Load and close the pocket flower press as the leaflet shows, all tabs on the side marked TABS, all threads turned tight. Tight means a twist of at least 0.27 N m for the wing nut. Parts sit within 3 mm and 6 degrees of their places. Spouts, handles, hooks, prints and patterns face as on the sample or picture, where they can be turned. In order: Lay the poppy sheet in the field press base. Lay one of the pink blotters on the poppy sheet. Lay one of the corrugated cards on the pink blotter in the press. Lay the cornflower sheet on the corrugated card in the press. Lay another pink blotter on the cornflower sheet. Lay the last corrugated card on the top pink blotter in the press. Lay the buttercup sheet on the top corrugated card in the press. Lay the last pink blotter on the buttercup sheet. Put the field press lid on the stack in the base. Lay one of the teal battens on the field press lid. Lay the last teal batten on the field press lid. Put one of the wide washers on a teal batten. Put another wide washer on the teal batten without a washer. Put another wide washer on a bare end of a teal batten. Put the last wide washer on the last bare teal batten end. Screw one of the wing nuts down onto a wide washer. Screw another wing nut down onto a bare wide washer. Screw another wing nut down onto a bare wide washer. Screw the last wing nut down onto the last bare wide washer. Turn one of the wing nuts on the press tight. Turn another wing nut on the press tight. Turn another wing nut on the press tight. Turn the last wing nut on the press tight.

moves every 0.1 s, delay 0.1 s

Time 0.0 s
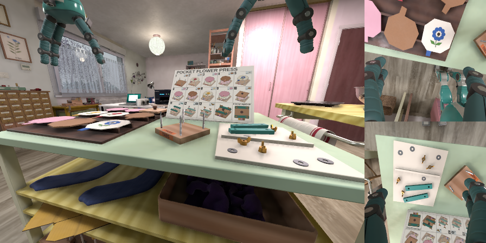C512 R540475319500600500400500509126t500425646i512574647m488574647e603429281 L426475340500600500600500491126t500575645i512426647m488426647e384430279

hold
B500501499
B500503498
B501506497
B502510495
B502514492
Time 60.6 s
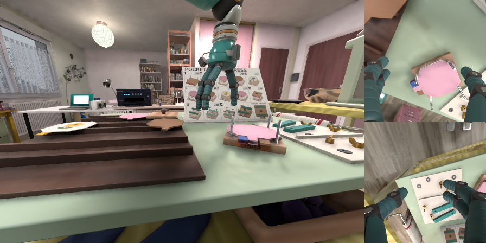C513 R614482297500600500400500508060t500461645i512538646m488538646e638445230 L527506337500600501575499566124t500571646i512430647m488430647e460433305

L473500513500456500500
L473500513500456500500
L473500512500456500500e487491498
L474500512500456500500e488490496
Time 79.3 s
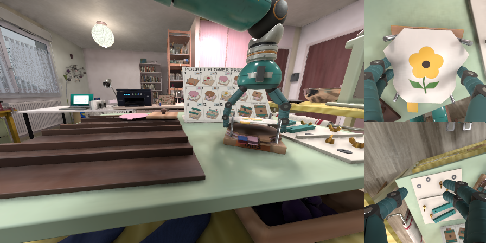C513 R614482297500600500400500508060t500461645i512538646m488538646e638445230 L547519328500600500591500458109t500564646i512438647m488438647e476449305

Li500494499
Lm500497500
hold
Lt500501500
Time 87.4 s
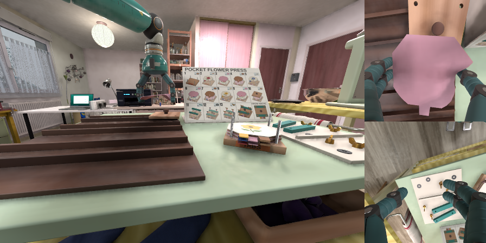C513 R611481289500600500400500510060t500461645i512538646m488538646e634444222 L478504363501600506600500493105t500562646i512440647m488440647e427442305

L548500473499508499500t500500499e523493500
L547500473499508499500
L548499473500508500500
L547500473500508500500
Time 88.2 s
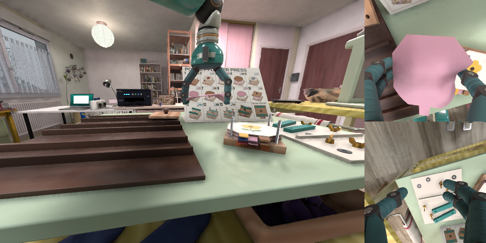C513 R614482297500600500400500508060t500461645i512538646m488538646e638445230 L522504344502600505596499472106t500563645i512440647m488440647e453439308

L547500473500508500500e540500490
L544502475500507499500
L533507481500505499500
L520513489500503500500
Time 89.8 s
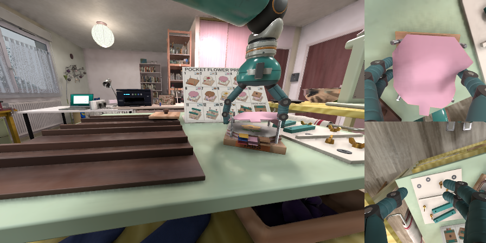C513 R611482289500600500400500510060t500461645i512538646m488538646e634444222 L545517323503600505590500456106t500563645i512440647m488440647e472446300

hold
hold
L500500500
Lt500501500i500499500m500499500
Lt500503500i500497500m500497500
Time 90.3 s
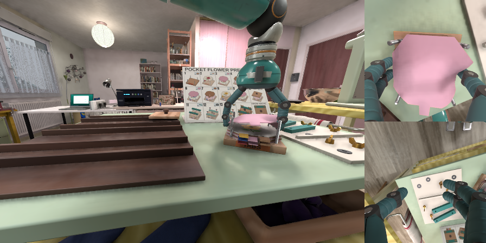C513 R611482289500600500400500510060t500461645i512538646m488538646e634444222 L545518323503600505590500456106t500563645i512440647m488440647e472447300

Lt500504500i500496500m500496500
Lt500505500i500495500m500495500
Lt500507500i500493500m500493500
Lt500506500
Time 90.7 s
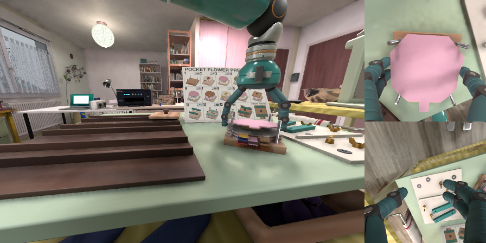C513 R611482289500600500400500510060t500461645i512538646m488538646e634444222 L545518323503600505590500456116t500568645i512435647m488435647e472447300

Lt500503501
Lt500500501
hold
Lt500499500
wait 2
L500486500
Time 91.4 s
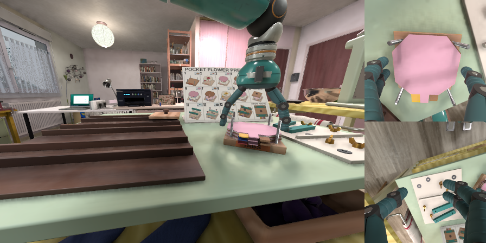C513 R611482289500600500400500510060t500461645i512538646m488538646e634444222 L545518323503600505590500456124t500571646i512430647m488430647e472447300

L498472502t500496500i500503500m500503500
L487469511500499500500t500488500i500511500m500511500
L475475521501497500500i500511500m500511500
L466486530501497500500t500491499i500510499m500510499
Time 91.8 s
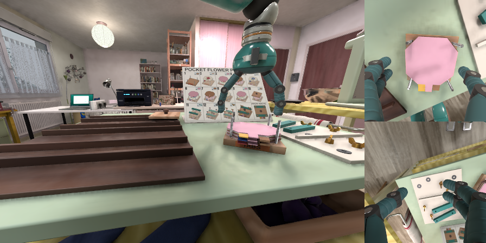C513 R611482289500600500400500510060t500461645i512538646m488538646e634444222 L542507326503600505590500457110t500564646i512437647m488437647e470443300

L461496535501497499500t500494499i500510499m500510499
L458501536501496499500t500495500i500511500m500511500e469499508
L458501536502496500500t500495500i500512500m500512500
L458500536502497500500t500493500i500512500m500512500
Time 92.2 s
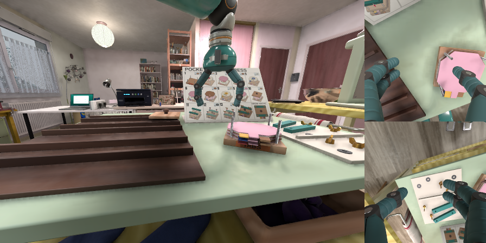C513 R611481289500600500400500510060t500461645i512538646m488538646e634444221 L525505342504600507592499462089t500556645i512450647m488450647e457441304

L459501536501497500500t500492500i500512500m500512500
L459501536501496500500t500491500i500512500m500512500
L459501536502496500500t500491500i500512500m500512500
L458501536502496500500t500491500i500512500m500512500
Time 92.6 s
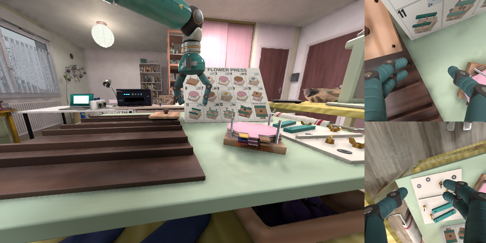C513 R611482289500600500400500510060t500461645i512538646m488538646e634444221 L507505358504599509594500467066t500547645i512464647m488464647e447443306

L458501536502496500500t500491500i500505500m500505500
L459501536502496499500t500488500i500505500m500505500
L461501534502497499500t500488500
L469501527501498500500t500499500
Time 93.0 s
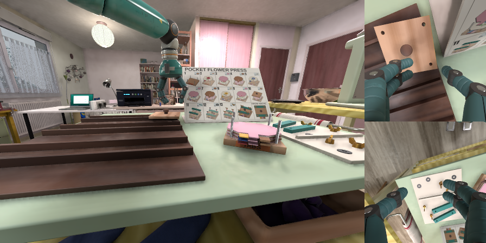C513 R611482289500600500400500510060t500461645i512538646m488538646e634444222 L488506374504599512596499473046t500535646i512472647m488472647e441447307

L478501519501498501500t500495499i500507499m500507499
L489501510t500498500i500501500m500501500
Lt500491499i500504499m500504499
Lt500498500i500497500m500498500
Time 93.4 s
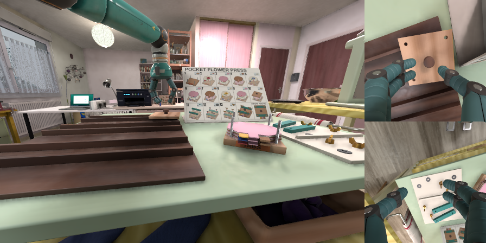C513 R611482289500600500400500510060t500461645i512538646m488538646e634444222 L480506381504599513597500475036t500529645i512476646m488476646e442451308

Lt500499500
hold
hold
hold
L504507501500501500500
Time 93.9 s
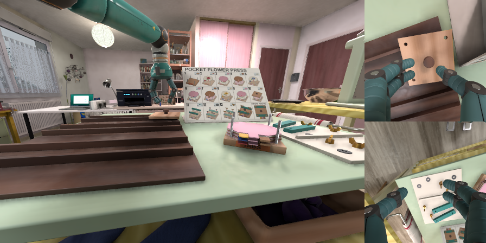C513 R611482289500600500400500510060t500461645i512538646m488538646e634444222 L480506381503599513597500474036t500527645i512474646m488475646e442451308

L507515501500502500500
L507517500
L504515500
L501514500
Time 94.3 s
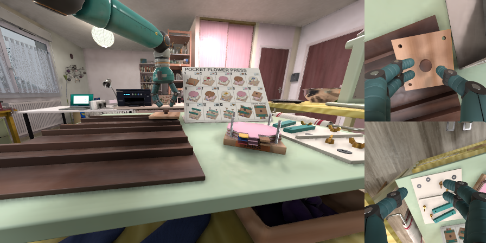C513 R611482289500600500400500510060t500461645i512538646m488538646e634444222 L482511382504599513596500473036t500527645i512474646m488475646e444453308

L500512500
L500507500
hold
hold
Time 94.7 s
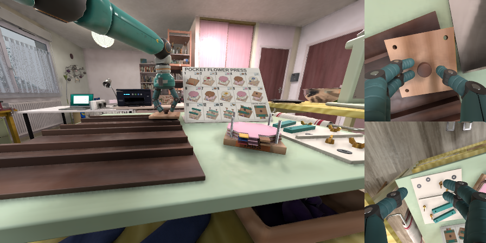C513 R611482289500600500400500510060t500461645i512538646m488538646e634444222 L483516382503599513596500473036t500527645i512474646m488475646e444456309

Lt500497500i500503500m500503500
Lt500496500i500504500m500504500
hold
Lt500496500i500504500m500504500
Lt500496500i500504500m500504500
Lt500496500i500504500m500504500
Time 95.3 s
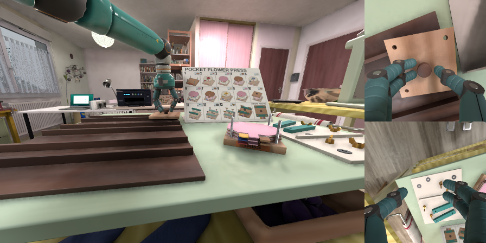C513 R611482289500600500400500510060t500461645i512538646m488538646e634444222 L483516382504599513596500473028t500523645i512478646m488478646e444456309

Lt500496500i500504500m500504500
Lt500496500i500504500m500504500
Lt500496500i500504500m500504500
Lt500501500i500504500m500499500
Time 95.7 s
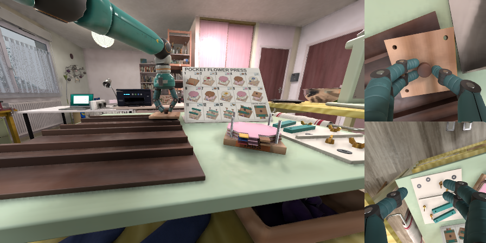C513 R611482289500600500400500510060t500461645i512538646m488538646e634444222 L483516382504599513596500473020t500519645i512482646m488482646e444456309

Li500504500
Lt500497499i500501500m500503499
Lt500490497i500504498m500508498
Lt500489497i500504498
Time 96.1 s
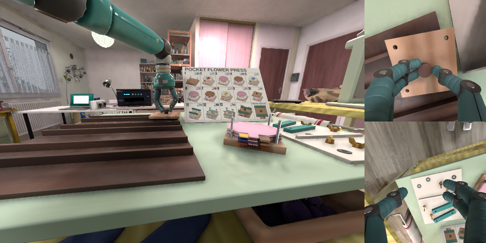C513 R611482289500600500400500510060t500461645i512538646m488538646e634444222 L483516382504599513596500473018t500519645i512485647m488483646e444456309

Lt500491497m500506498
Lt500491497i500505498m500508498
Lt500490496i500507497m500509497
Lt500489496
Li500507498m500510497
L500498500
L500486500
L500471499500501499500
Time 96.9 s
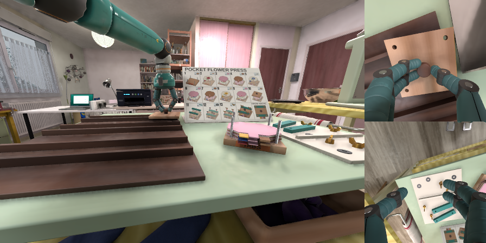C513 R611482289500600500400500510060t500461645i512538646m488538646e634444222 L483515382503599513596500473015t500516645i512485646m488483647e444456309

L497462491
L495462481500503500500t500488495i500508497m500511496e476468493
L498476470500505500500t500487494i500509496m500512495e466471491
L504492460500506500500t500485494i500511496m500513495
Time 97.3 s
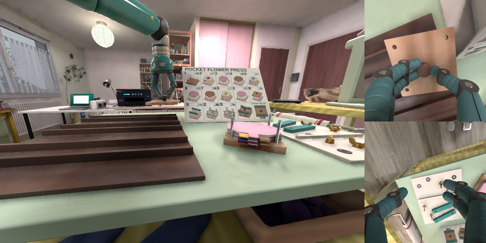C513 R611481289500600500400500510060t500461645i512538646m488538646e634444222 L482500376505599514595500469015t500516645i512485646m488483647e438446307

L517499458500506500500
L532500461499507500500i500510496
L542500465499508500500
L545500468499507500500
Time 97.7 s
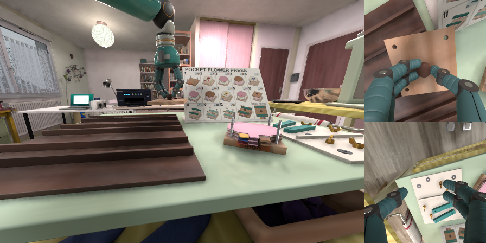C513 R611482289500600500400500510060t500461645i512538646m488538646e634444222 L491499358506599513592500460014t500516645i512486646m488484646e429439304

L546499470500507500500
L547499471500507500500e529493499
L547500471499506500500
L547500471499506500500
